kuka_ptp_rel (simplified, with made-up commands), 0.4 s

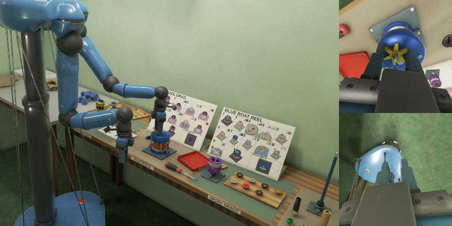R joints 34 -9 121 0 -112 -14, 318 -378 129, 0 0 -100, -35 -94 0, 24. L joints -36 35 64 0 -99 -140, 534 -111 147, 0 0 -100, -8 100 0, 44. Torso joints 749. Base. Camera 210 -1619 862, 23 90 -36, 97 -21 8

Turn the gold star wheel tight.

R: PTP_REL {A1 -0.03, A2 0.03, A3 -0.05, A4 -0.01, A5 0.01, A6 0.03}
L: PTP_REL {A1 0.02, A2 0.02, A3 -0.07, A4 0.08, A5 0.01, A6 0.02}
L: GRIP(56.3)
